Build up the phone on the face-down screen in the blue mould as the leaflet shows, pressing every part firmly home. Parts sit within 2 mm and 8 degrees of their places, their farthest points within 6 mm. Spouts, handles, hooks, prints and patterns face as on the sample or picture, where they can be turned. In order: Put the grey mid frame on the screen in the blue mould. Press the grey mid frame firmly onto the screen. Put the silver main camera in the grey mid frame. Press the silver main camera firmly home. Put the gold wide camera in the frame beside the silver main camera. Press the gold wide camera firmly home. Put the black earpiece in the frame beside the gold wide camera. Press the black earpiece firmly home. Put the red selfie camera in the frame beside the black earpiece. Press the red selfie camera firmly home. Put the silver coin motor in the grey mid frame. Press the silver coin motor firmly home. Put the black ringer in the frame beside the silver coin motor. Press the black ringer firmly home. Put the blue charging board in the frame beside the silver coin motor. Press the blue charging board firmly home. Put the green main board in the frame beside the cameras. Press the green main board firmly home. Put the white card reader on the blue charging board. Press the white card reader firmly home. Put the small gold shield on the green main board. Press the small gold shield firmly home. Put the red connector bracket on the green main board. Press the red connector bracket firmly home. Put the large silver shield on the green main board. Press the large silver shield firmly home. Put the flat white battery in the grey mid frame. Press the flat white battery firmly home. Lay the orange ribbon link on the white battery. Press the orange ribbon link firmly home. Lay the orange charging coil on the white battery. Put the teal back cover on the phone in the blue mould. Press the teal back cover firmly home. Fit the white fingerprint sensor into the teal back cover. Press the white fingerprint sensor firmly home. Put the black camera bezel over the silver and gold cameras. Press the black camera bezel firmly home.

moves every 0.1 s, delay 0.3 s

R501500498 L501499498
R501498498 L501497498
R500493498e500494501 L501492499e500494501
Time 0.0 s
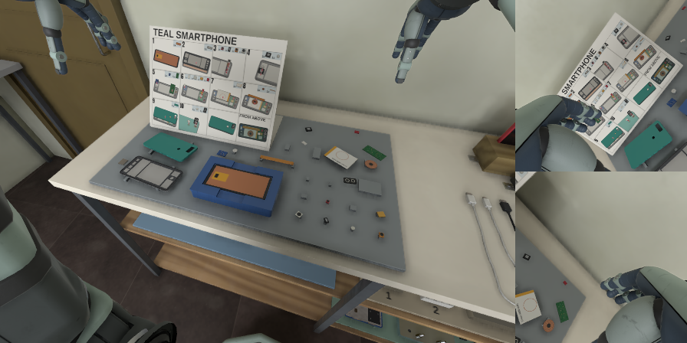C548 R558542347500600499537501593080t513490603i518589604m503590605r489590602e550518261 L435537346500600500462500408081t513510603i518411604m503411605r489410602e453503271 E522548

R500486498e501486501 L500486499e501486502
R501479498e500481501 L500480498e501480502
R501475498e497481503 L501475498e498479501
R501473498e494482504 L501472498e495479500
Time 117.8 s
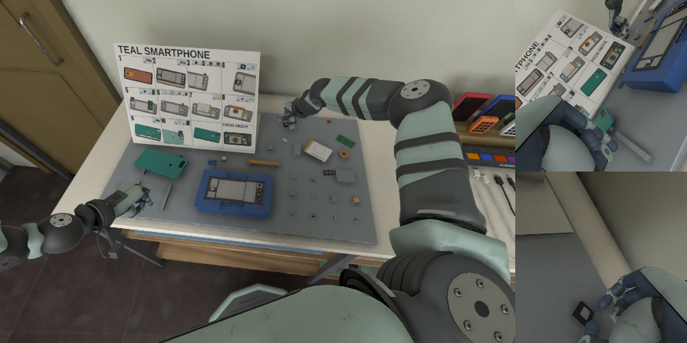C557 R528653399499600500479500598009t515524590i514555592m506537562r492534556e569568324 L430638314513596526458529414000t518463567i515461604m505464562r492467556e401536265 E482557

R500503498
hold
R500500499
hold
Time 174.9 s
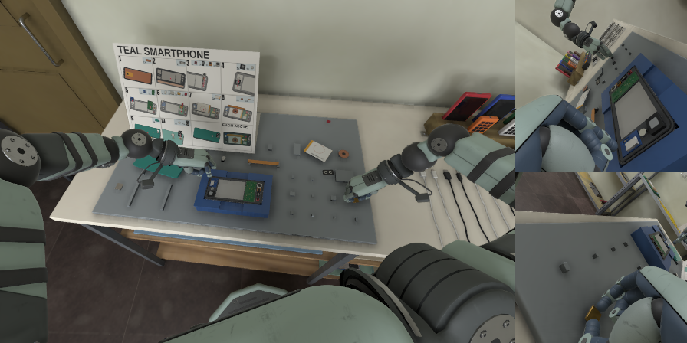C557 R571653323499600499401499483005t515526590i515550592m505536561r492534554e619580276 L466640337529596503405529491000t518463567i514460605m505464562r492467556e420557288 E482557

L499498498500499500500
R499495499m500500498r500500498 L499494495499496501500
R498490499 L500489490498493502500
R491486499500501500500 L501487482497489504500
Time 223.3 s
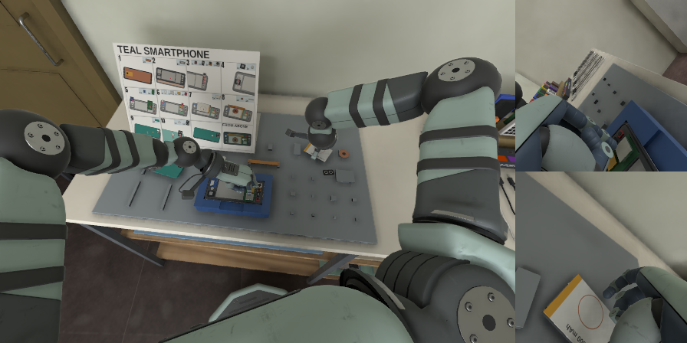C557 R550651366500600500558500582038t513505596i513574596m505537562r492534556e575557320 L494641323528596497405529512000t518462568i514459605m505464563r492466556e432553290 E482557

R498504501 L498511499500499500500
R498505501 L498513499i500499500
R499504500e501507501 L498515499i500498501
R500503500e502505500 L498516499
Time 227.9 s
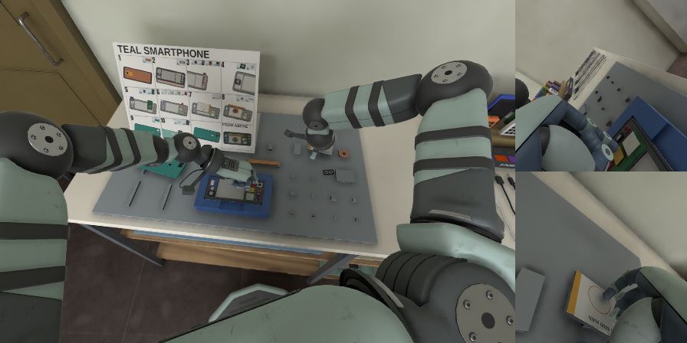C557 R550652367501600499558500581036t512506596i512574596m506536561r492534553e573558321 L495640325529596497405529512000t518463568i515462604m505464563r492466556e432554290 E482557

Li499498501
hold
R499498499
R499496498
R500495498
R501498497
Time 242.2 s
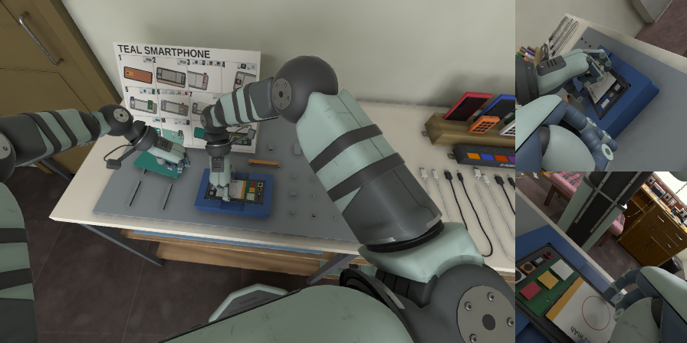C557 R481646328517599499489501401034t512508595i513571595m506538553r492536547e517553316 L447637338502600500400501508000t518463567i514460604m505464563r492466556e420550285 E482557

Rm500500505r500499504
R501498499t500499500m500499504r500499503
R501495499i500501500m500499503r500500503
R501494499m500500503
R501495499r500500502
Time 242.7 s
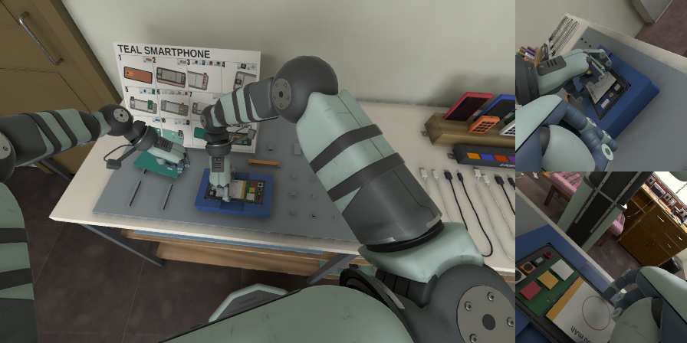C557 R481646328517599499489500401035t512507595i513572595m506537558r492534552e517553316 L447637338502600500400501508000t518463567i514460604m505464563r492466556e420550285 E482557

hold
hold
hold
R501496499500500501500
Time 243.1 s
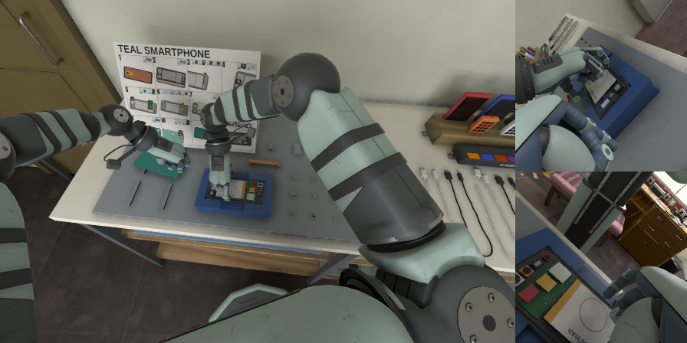C557 R482644328517599499489501401036t512506595i513573595m506537562r492534555e517552316 L447637338502600500400501508000t518463567i515460604m505464563r492466556e420550285 E482557

R501494499
R501496498500500503500
R502500498500500506500
R502503499500500508500
R503504499500500509500
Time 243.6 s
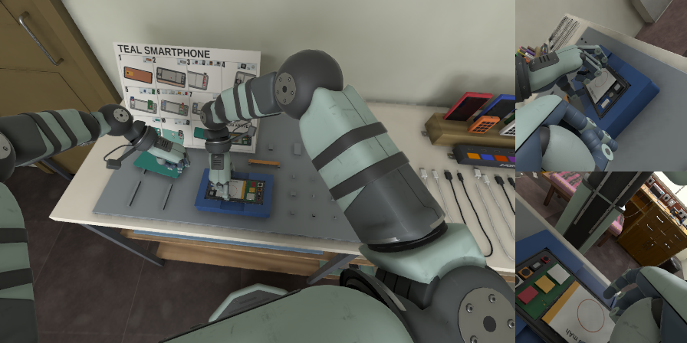C557 R482643328516599499489500401036t512506595i513573595m506537562r492534555e518551316 L447637338502600500400501508000t518463567i514460604m505464563r492466556e420550285 E482557

R502503499500500508500
R501501499500500505500
R501501499500500503500
hold
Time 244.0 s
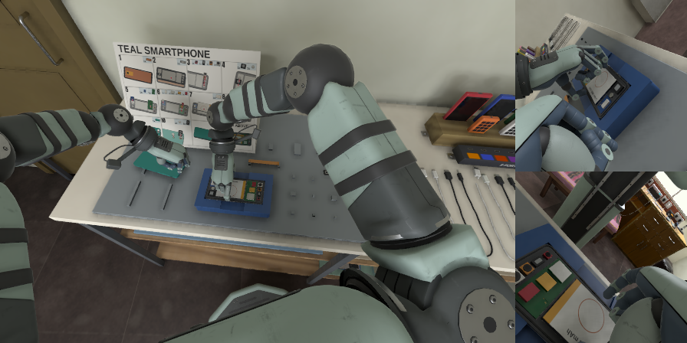C557 R482644328505600498489499401036t512506595i513573595m506537562r492534555e522550318 L447637338502600500400502508000t518463567i514460604m505464563r492466556e420550285 E482557

hold
hold
R501501499
R501503499
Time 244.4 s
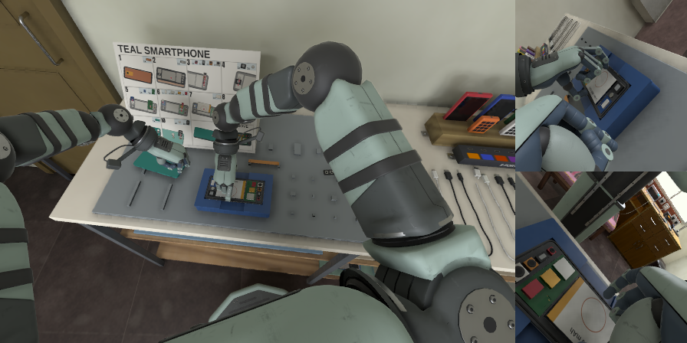C557 R482645328500600498489498401036t512506595i513573595m506537562r492534555e524550318 L447637338502600500400501508000t518463567i514460604m505464563r492466556e420550285 E482557

R501503499
R500503499
R500502499
R501501499
Rt500501498i500498498
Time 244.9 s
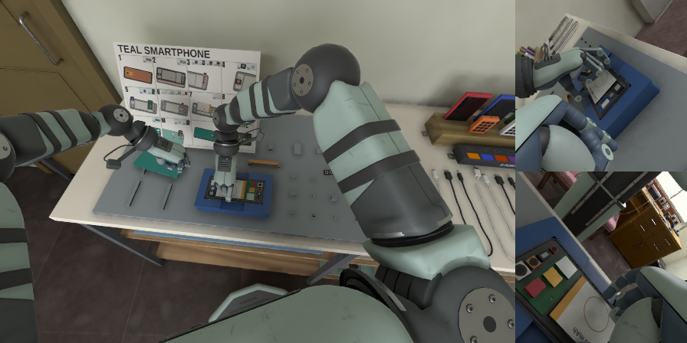C557 R482646328500600498489498401036t512506595i513573595m506537562r492534555e524551318 L447637338501600500400501508000t518463567i515460604m505464563r492466556e420550285 E482557

Rt500504496i500495496
hold
Rt500501501i500499501
R501499499500499500500t500503502i500496501m500500499r500500499
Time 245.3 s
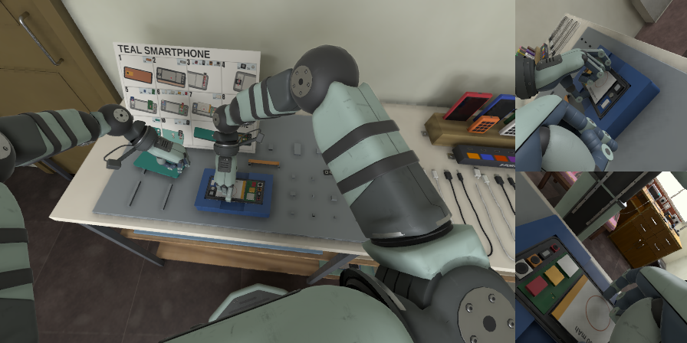C557 R482647328500600498489498401035t512506594i513572594m506537562r492534555e524551319 L447637338501600500400501508000t518463567i514460604m505464563r492466556e420550285 E482557

Rt500504502i501494501m500500497r500500497
Rt500506500i501493499
R501501499t500508498i501492497m500500497
Rm500500497r500500498
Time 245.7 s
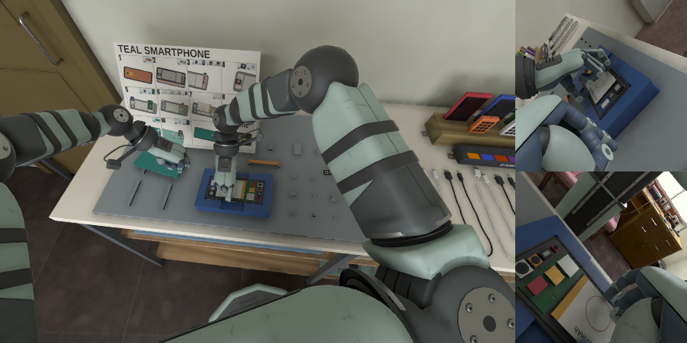C557 R482646328500600498490498401033t513508593i513570594m506537562r492534555e523551319 L447637338501600500400501508000t518463567i514460604m505464563r492466556e420550285 E482557

Ri501492498r500500498
Rt500508499m500500497r500500498
hold
R501499499m500500498r500500498
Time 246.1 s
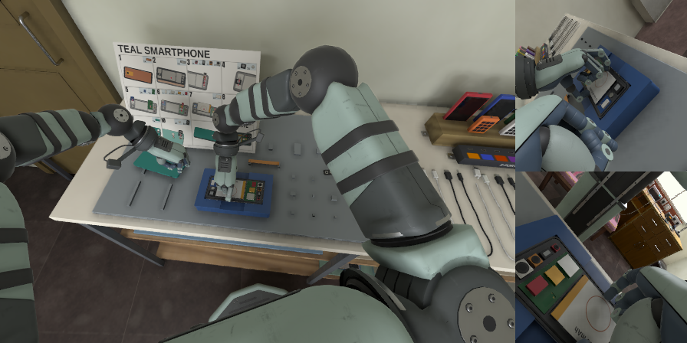C557 R482647328500600498490498401033t513508593i513571593m506537557r492534551e523551319 L447637338502600500400501508000t518463567i514460604m505464563r492466556e420550285 E482557

R501498499m500500498
hold
Rm500501498r500501499
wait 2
R501498499r500501499
hold
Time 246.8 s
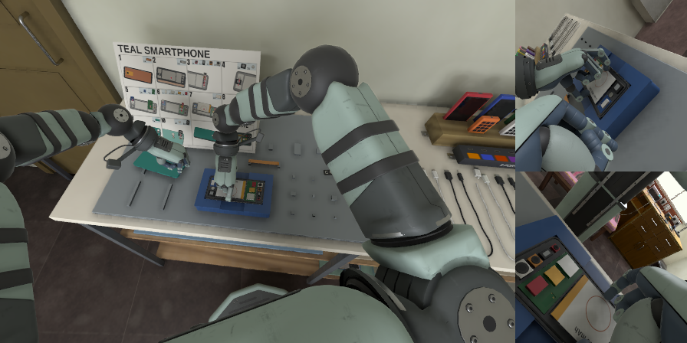C557 R482646328500600498490498401033t513508593i513570593m506538553r492535548e523551318 L447637338502600500400502508000t518463567i514460604m505464563r492466556e420550285 E482557

hold
hold
R500500499
R500501499
R501501499
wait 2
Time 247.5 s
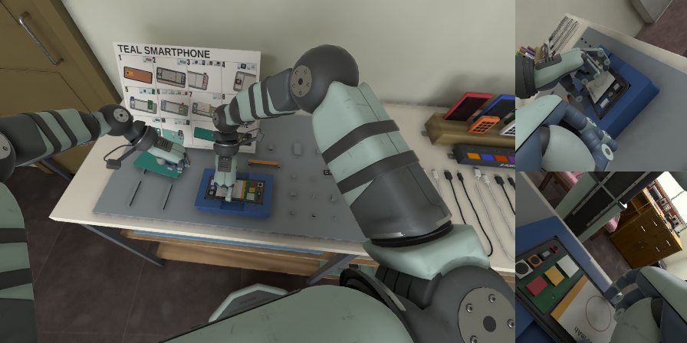C557 R482646328500600498490498401034t513508593i513570593m506538553r492536547e523551318 L447636338501600500400501508000t518463567i514460604m505464563r492466556e420550285 E482557

Rt500504500i500496500
Rt501500500i500500501
Rt500499501i500501501
Rt501498501i500501501
Rt500498502i500502502
hold
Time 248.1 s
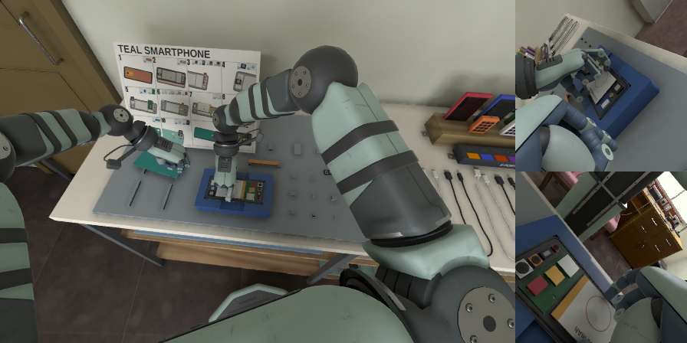C557 R482647328500600498490498401034t513508593i512571593m506538553r492536547e523551319 L447637338502600500400501508000t518463567i514460604m505464563r492466556e420550285 E482557

Rt499499502
Ri500500501
hold
R500501499
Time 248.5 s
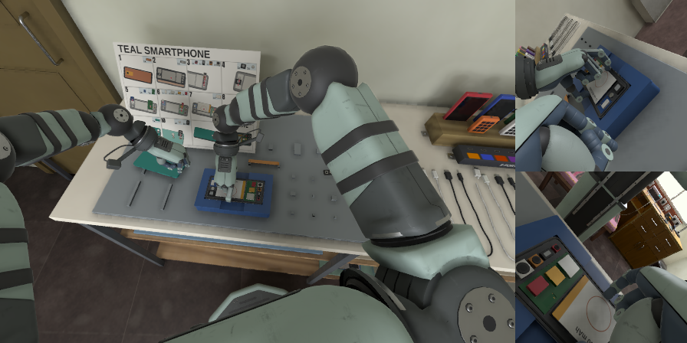C557 R482647328500600498490498401036t513506594i512573595m506538553r492536547e523551319 L447637338501600500400501508000t518463567i514460604m505464563r492466556e420550285 E482557

hold
Rt499498501
R500502499
R499502499t499499500i500497496m499498510r500498508
Rt500499500i501496495
Ri500496496
Rt499500500i500500501
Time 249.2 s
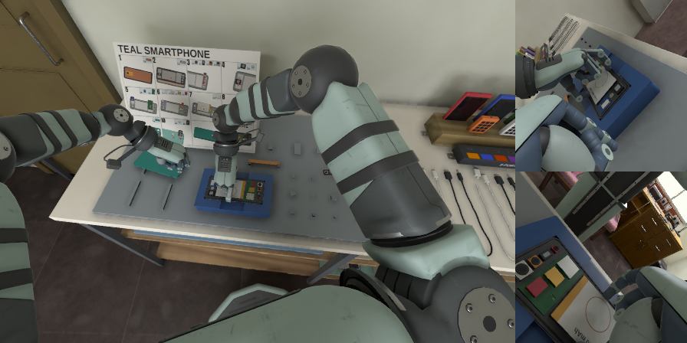C557 R482646328500600499490499401037t513506595i512573596m506538553r492536547e523551319 L447637338501600500400501508000t518463567i514460604m505464563r492466556e420550285 E482557

Rt499503500i500498501m500501500
Rt499505500i500497501m501500498r500500498
Ri500497500m501500497
Rr500500497
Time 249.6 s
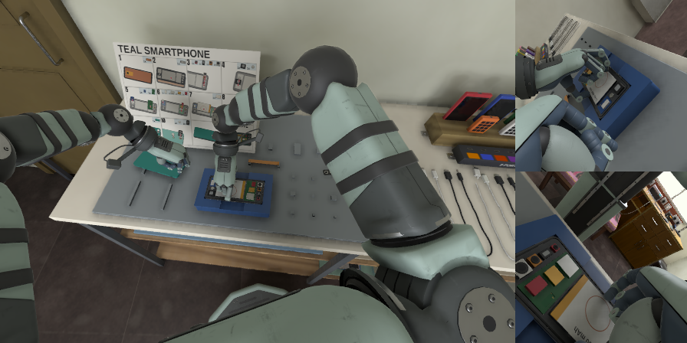C557 R481647328500600499489499401034t514506595i513569592m505536562r492534555e523551319 L447637338501600500400501508000t518463567i514460604m505464563r492466556e420550285 E482557

Rm500500497
Rt500505497i501497498r500500498
Rm500500498r500501498
Ri500497499
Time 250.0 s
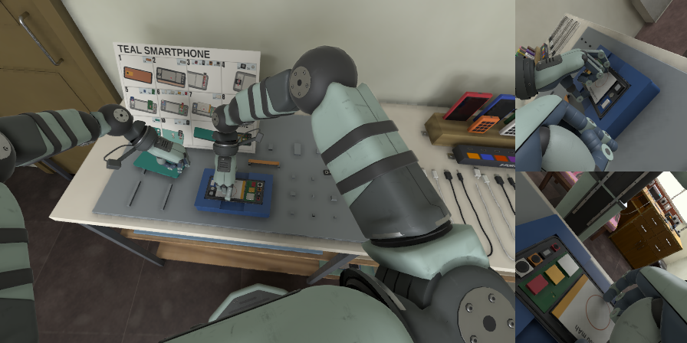C557 R481647328500600499489499401031t513508594i513567592m506536559r492534552e523552319 L447637338501600500400501508000t518463567i515460604m505464563r492466556e420550285 E482557

Rt500505498i500498500
Ri500498500m500501499
hold
R501498497t499505499i500498500
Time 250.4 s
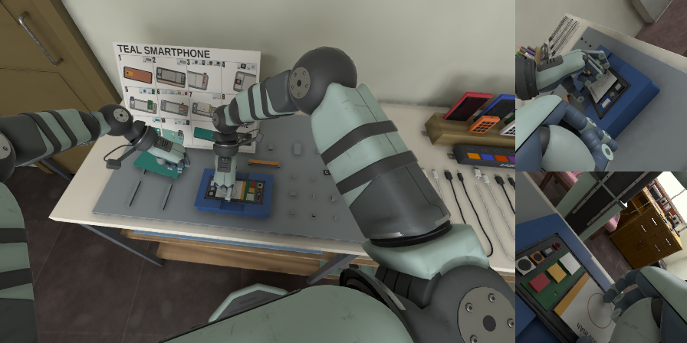C557 R482647328500600498489498401027t514510592i514564591m506536557r492535550e523552318 L447637338501600500400501508000t518463567i515460604m505464563r492466556e420550285 E482557

R501497497t499506499i500498500m500500499r500501499
R500496497t500506498i500498499m500500498r500501498
R500496496t500506498i500498499m500500498
Rm500500498r500500498
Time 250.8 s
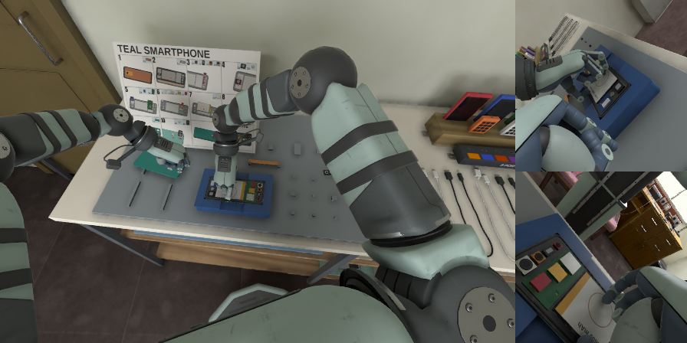C557 R482647328500600498489498401025t513511592i514562591m506537556r492535550e523552318 L447637338501600500400501508000t518463567i514460604m505464563r492466556e420550285 E482557

Ri500499500
Rm500501499r500501499
hold
R501499498500500500500t500505498
hold
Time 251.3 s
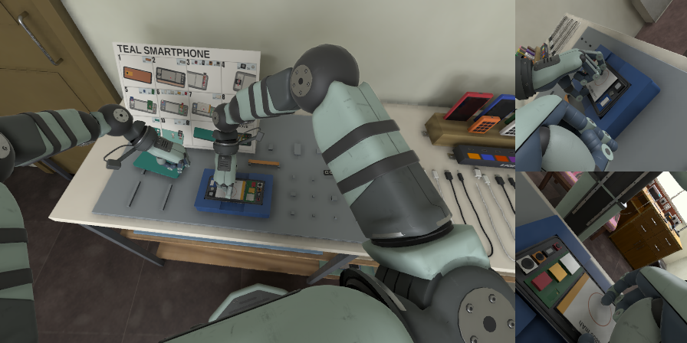C557 R482646328500600499489499401023t513513592i514559590m506537554r492536547e523551318 L447637338501600500400501508000t518463567i514460604m505464563r492466556e420550284 E482557

hold
R500499496t501508498i501496500
hold
hold
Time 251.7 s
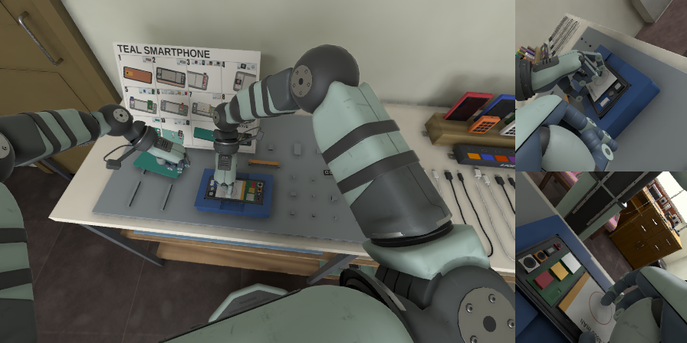C557 R482646329500600499489499401022t513514591i514559590m506538553r492537547e524551318 L447636338501600500400501508000t518463567i514460604m505464563r492466556e420549285 E482557

hold
hold
hold
hold
hold
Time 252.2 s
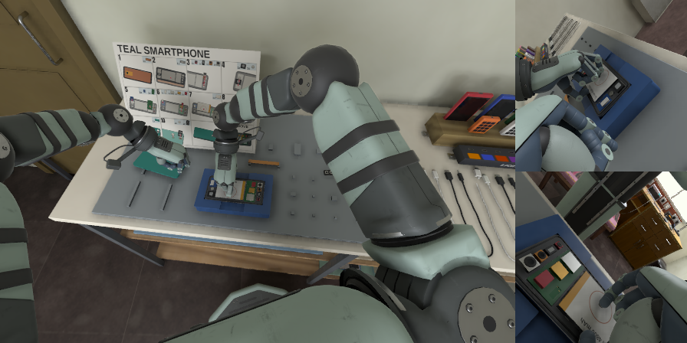C557 R482646329500600499489499401019t514515592i515555590m506538553r492537547e524551318 L447637338501600500400501508000t518463567i514460604m505464563r492466556e420550284 E482557

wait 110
R500500495
R500501495
R501501495
R501501495
Rt500503499i499504502m500499502r500499502
Rt500496502i498512505m500498506r500498505
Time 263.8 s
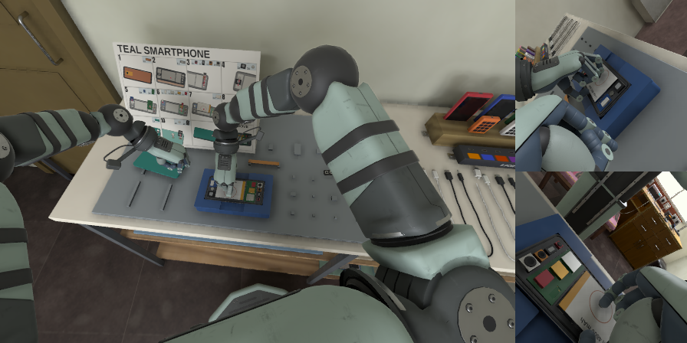C557 R482646329500600499489499401018t514516592i515555590m506538553r492537547e523551318 L447637338501600500400501508000t518463567i514460604m505464563r492466556e420549284 E482557

Rt499490503i498517505m500500506r500499506
Rt499490503i498515504m500500505r500499505
Ri498514503m500500504r500499504
Ri499511502
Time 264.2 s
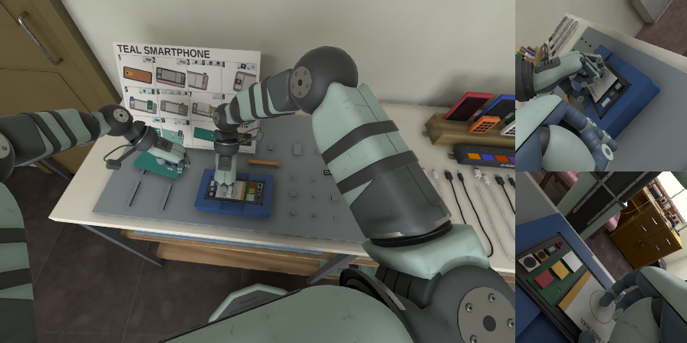C557 R482647329500600499489499401021t513515593i514560592m506537556r492535549e523552318 L447637338501600500400501508000t518463567i515460604m505464563r492466556e420549284 E482557

Rt500499500
hold
Ri500499500
Ri500498500
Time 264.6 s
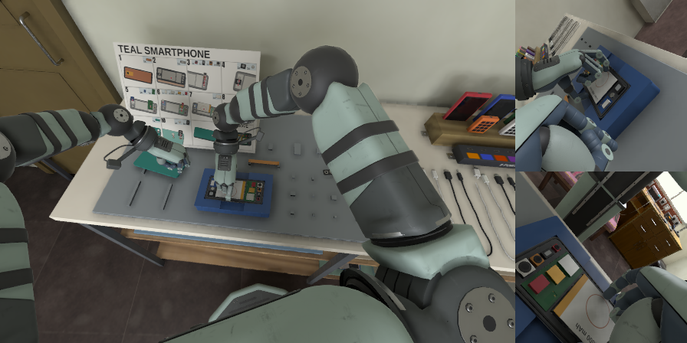C557 R482646329500600498489498401037t513505595i512574596m506537562r492534555e523552319 L447637338501600500400501508000t518463567i515460604m505464563r492466556e420550285 E482557

Ri500497500
R500500497i500497500
R500499496i500497500
R500498496t500501500
R500496497
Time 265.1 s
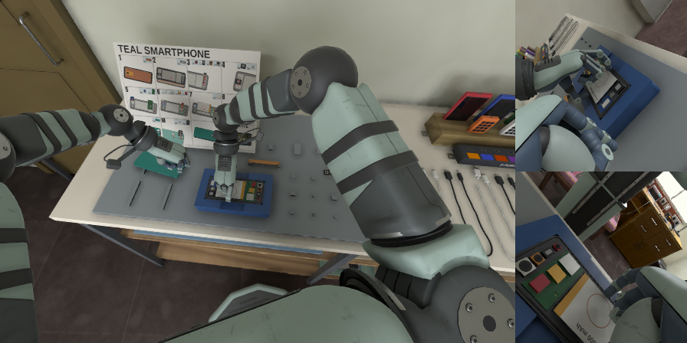C557 R482646329500600499489499401039t513505595i512576596m506537562r492534555e523552319 L447637338501600500400501508000t518463567i515460604m505464563r492466556e420550285 E482557

R500494498
R501493498
Rt499502500
Rt499503499
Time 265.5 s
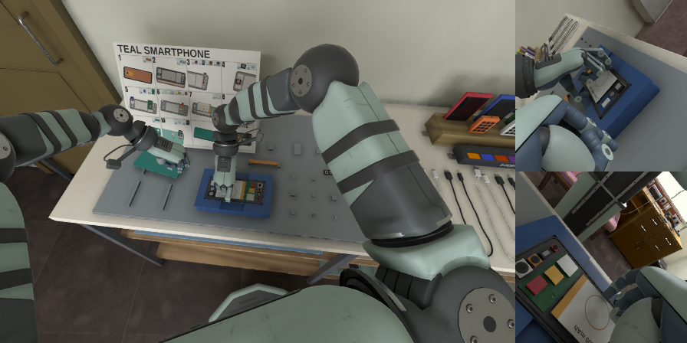C557 R482646328500600499489499401039t513504596i512573596m506537562r492534555e523551318 L447637338502600500400502508000t518463567i514460604m505464563r492466556e420550285 E482557

R500499498
Rt500503499
R500498497
R500495497500501500500
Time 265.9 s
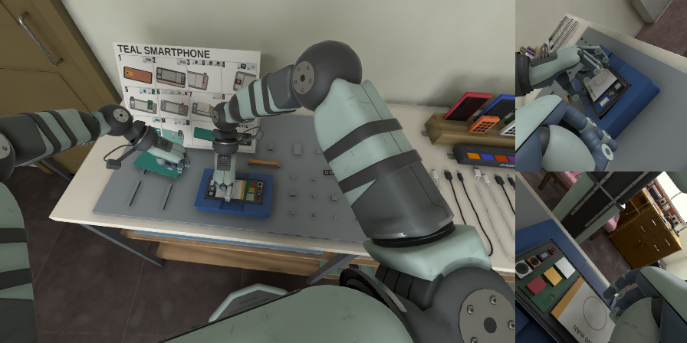C557 R482644328500600498489499401038t513504596i512573596m506537562r492534555e524550318 L447636338501600500400501508000t518463567i515460604m505464563r492466556e420550285 E482557

R501491497500503500500
R502487498500508500500
R503483498500514500500
R505479498500521500500
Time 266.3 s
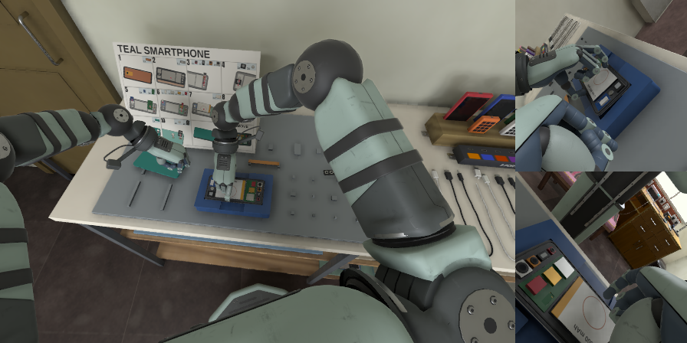C557 R481644327500600498489499401038t513504595i512573596m506537562r492534555e524549318 L447637338501600500400501508000t518463567i514460604m505464563r492466556e420550285 E482557

R507476499500527500500t500499500
R510477499500530500500
R513478499500531500500 L502499499
R515481498500531500500 L507496497500500499500
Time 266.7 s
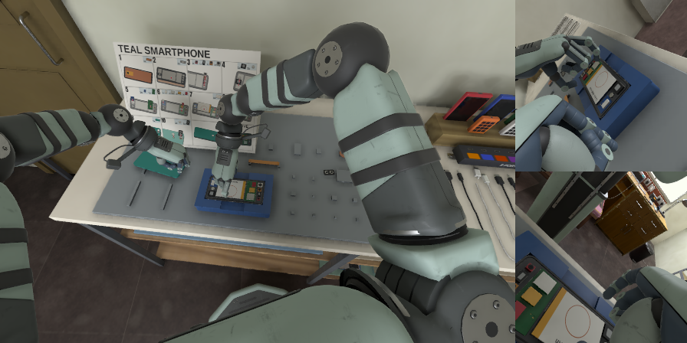C557 R483637327500600499469499405035t512507595i512573596m506537562r492534555e532543318 L447636338502600500400502508000t518463567i514460604m505464563r492466556e420550285 E482557

R517483497500532500500e545488492 L515493494500500497500
R519485497500531500500e544491490 L525494492500500494500
R520487497500531500500 L535496490499500492500
R522490497500531500500 L543500488499500489500
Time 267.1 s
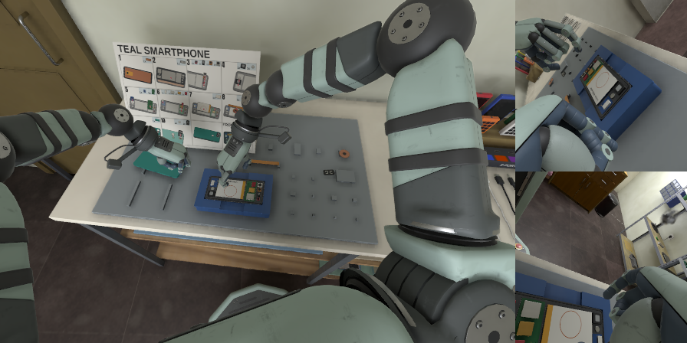C557 R487628327500600499430499429036t512506595i512573596m506537562r492534555e550535316 L448636338502600500400502508000t518463567i514460604m505464563r492466556e420549285 E482557

R523492496500531500500 L547504487499500488500
R522494496500528500500 L543508487500500489500
R521497497500524500500 L536511489500500491500
R516500497499518500500 L525512492500500493500
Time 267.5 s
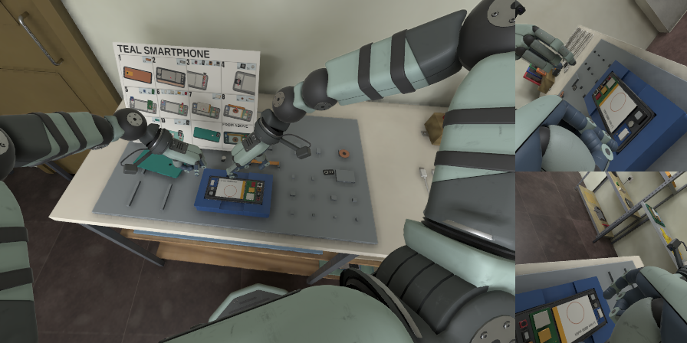C557 R496622326500600499405500469037t512506595i512573596m506537562r492534555e569530310 L462634334514599499401514508000t518463567i514460604m505464563r492466556e421548285 E482557

R511503497499512500500 L514512495500500495500
R505503498500506499500 L506508497
hold
hold
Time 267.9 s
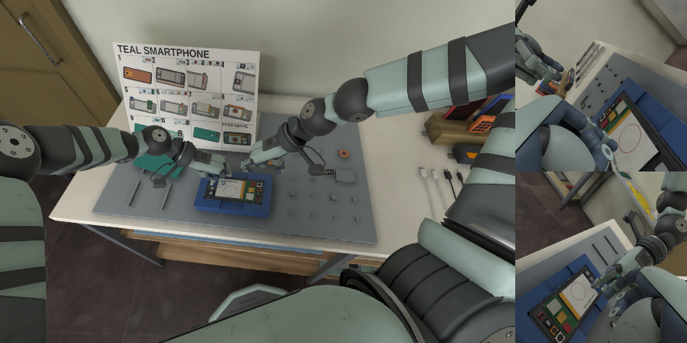C557 R504621325499600499400499505037t512506595i512573596m506537562r492534555e580529304 L478639330527596498404527508000t518463567i514460604m505464563r492466556e424553288 E482557

R500499498500500500500
R500499499
hold
L499499499
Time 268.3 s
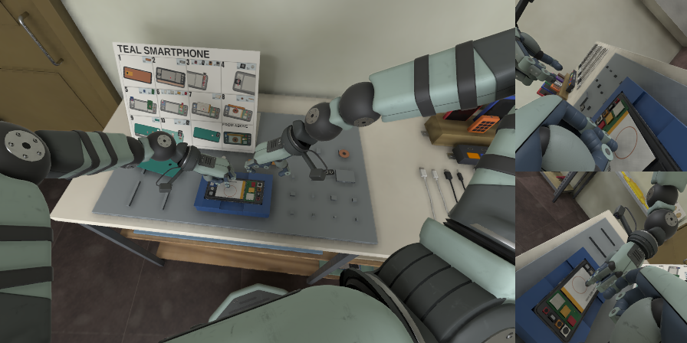C557 R506622325500600499401500510037t512506595i512573596m506537562r492534555e582529303 L480641329529596498405529508000t518463567i514460604m505464563r492466556e424556289 E482557

L498499499
hold
hold
hold
